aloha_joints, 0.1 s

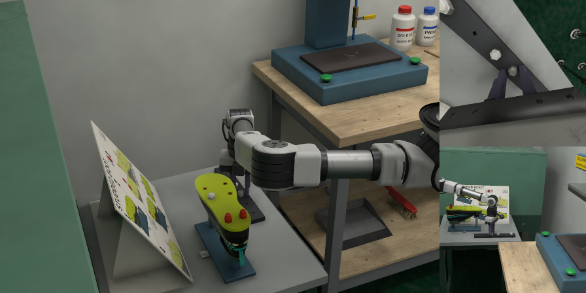R joints -42 95 103 98 87 76 13, 761 -50 813, 1 0 -100, -93 -38 -1, 26. Torso joints 613. Base. Camera 125 1052 1717, 46 -72 -51, -85 -52 -3
[-0.737, 1.665, 1.799, 1.713, 1.514, 1.329, 0.225, 0.24, 0.613, 0.000, 0.000, 0.000]

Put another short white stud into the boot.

[-0.736, 1.658, 1.806, 1.712, 1.521, 1.322, 0.224, 0.24, 0.613, 0.000, 0.000, 0.000]
